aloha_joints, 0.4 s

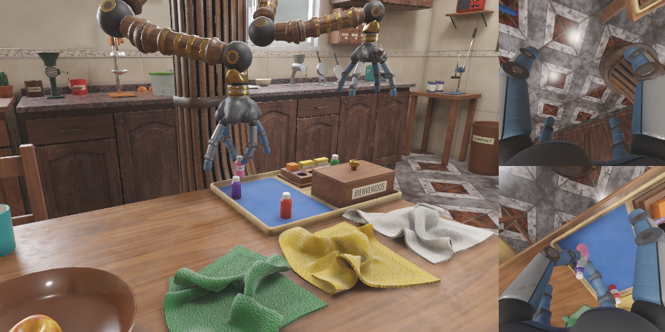R joints 96 46 -120 103 39 -78 27, 463 -412 105, 1 0 -100, 100 -5 1, 14, tips 0 -17 178, 116 0 177, 0 17 179, -115 0 177. L joints -72 40 99 114 -41 -103 50, 539 221 259, 0 0 -100, 0 -100 0, 195, tips 0 110 179, 110 0 179, 0 -110 179, -110 0 179. Torso joints 607. Base. Camera 1151 -1104 389, -65 70 -30, 73 68 0
[-1.265, 0.703, 1.722, 1.995, -0.716, -1.797, 0.875, 1.00, 0.000, 0.110, 0.179, 0.110, 0.000, 0.179, 0.000, -0.110, 0.179, -0.110, 0.000, 0.179, 1.678, 0.801, -2.087, 1.797, 0.687, -1.370, 0.475, 0.07, 0.000, -0.017, 0.178, 0.116, 0.000, 0.177, 0.000, 0.017, 0.179, -0.115, 0.000, 0.177, 0.607, 0.000, 0.000, 0.000]

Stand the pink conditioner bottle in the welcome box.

[-1.264, 0.703, 1.721, 1.995, -0.716, -1.797, 0.874, 1.00, 0.000, 0.110, 0.179, 0.110, 0.000, 0.179, 0.000, -0.110, 0.179, -0.110, 0.000, 0.179, 1.669, 0.827, -2.044, 1.894, 0.718, -1.461, 0.512, 0.00, 0.000, -0.010, 0.175, 0.116, 0.000, 0.177, 0.000, 0.007, 0.173, -0.115, 0.000, 0.177, 0.607, 0.000, 0.000, 0.000]
